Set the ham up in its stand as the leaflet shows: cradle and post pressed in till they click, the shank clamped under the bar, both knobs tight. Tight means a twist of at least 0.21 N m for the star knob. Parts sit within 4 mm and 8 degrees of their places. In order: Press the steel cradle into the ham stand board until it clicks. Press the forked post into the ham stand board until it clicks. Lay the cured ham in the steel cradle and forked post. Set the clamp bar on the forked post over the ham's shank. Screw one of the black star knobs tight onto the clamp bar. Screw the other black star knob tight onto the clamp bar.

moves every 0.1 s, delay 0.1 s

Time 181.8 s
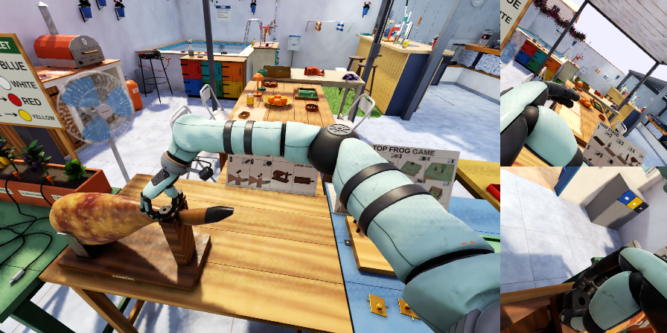C537 R447600334500600499411500455024t513519604i518554605m504556605e537551327 L376557329596506529528506404081t512518599i518403600m504402601e365549225 E479534

R500499499500531500500
R500499499501532501500
R500499499500529501500
R500499499500518500500
R501499499500506500500
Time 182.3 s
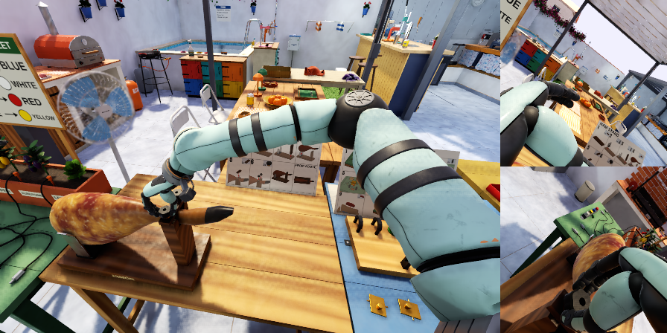C537 R447600334499600499401499511023t512519604i518554605m504556605e540535326 L376557329596506529528506404081t512518599i518403600m504402601e364549225 E479534

hold
hold
R501501506t502510498i500496499m500497499
R500502513t500503500i500498500m500499500
R498502517501501499500t498500500i500501500m500501500
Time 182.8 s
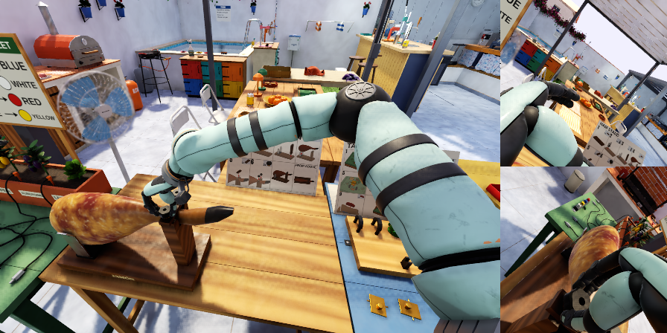C537 R447600335499600499401499516024t513518604i518554605m504555605e540534325 L376557329596506529528506404081t512518599i518403600m504402601e365549225 E479534

R495502515t496500500m500503501
R493501489t497501499i500502499m500504500e490494497
R495499463i500502500e492479493
R506497464e501482495
R516496483t507508500e512491499
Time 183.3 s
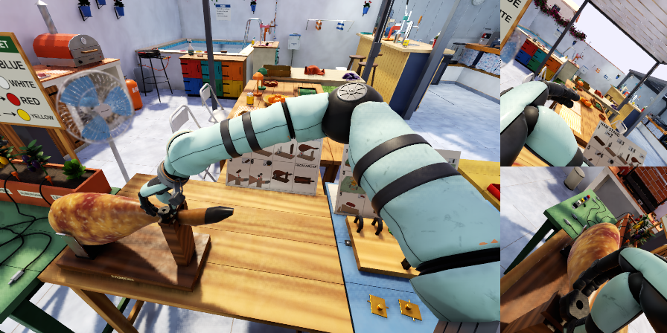C537 R444601332500600500401500517035t505509604i518556605m504558605e536532323 L376557329596506529528506404081t512518599i518403600m504402601e365549224 E479534

R517498516t503504500i500503500m500501500e517509505
R511499540t501503500e510522508
R499501536499500500500e497517504
R488501515e486509500
R486499481e483494496
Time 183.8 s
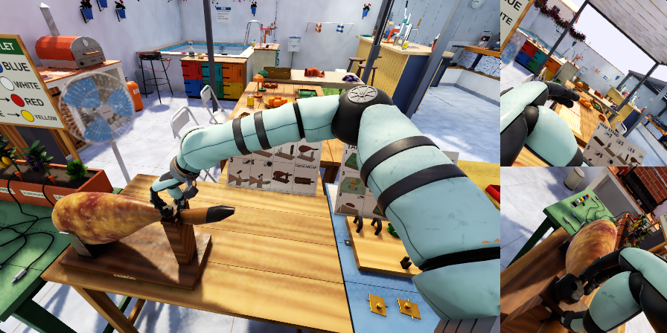C537 R449601340500600500401500516030t512518604i518561605m504560605e541535326 L376557329596506529528506404081t512518599i518403600m504402601e365549226 E479534

R491496457
R505497462t505503501
R515497483t510510501
R516499518t503504500
R511500542
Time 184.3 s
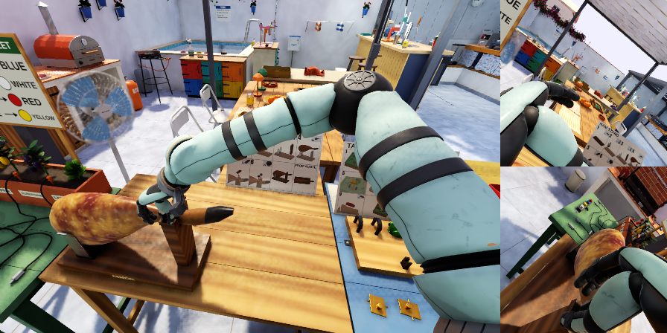C537 R448600329500600500401500516029t512518605i518560605m504560605e539529324 L376557328596506529528506404081t512518599i518403600m504402601e365549225 E479534

R499501536
R488501513
R486498479
R492497456e485477491
R505497462
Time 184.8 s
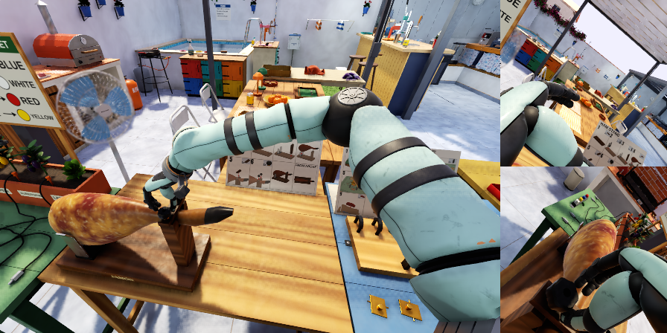C537 R445601336500600499401500516030t508517604i518560605m504560605e537534323 L376557328596506529528506404081t512518599i518403600m504402601e364549224 E479534

R515497484t509509500
R516498518t502503500
R511500542
R499501536
R488500513
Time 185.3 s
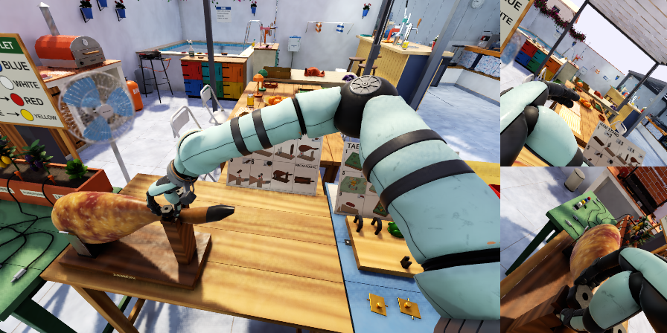C537 R450600338500600500401500516031t513519604i519563606m504562606e542532326 L376557329596506529528506404081t512518599i518403600m504402601e365549226 E479534

R486498479
R491497456e484478491
R504497462
R515497484t509509500
R517499518t503504500
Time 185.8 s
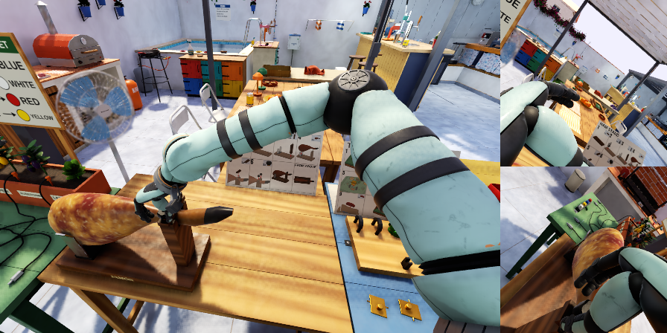C537 R445601329500600500401500516031t511516605i518560605m504560605e536527322 L376556328596506529528506404081t512518599i518403600m504402601e364549224 E479534

R512501542t500501500
R499501536
R488500513
R486498479
R491497456e485476490
